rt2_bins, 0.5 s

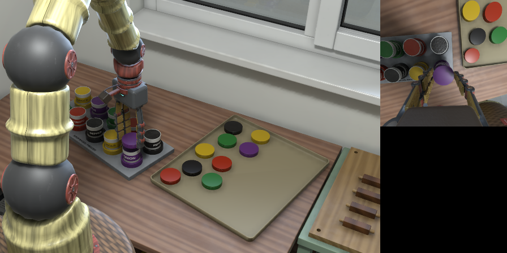R 480 298 112, -1 -1 -100, 0 -100 1, 57. Base. Camera -318 -705 1117, 57 56 -60, 71 -70 2

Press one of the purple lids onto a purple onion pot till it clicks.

0 128 131 120 128 128 128 157 128 128 128
